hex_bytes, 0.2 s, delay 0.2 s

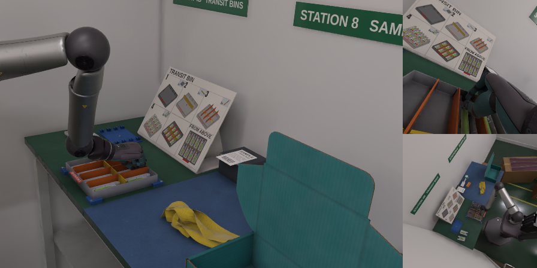R -172 621 1246, 33 88 34, 81 -45 37, 0, tips 14 37 124, 16 53 125, 7 45 64, -10 43 57, -22 41 52. Base. Camera 651, 2 37 93, 100 -5 0

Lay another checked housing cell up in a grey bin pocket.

8C48A96FB7F687F761FFF8008008008068167FB8008008008027F680E800800800800800800
